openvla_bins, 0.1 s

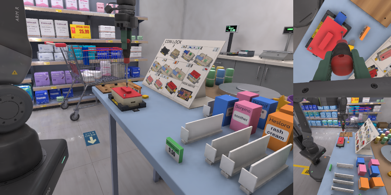R -86 -219 720, -4 94 33, 34 -30 89, 31. Base. Camera 266, 3 -94 -33

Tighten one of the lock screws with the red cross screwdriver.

128 128 128 129 85 113 0 128 128 128
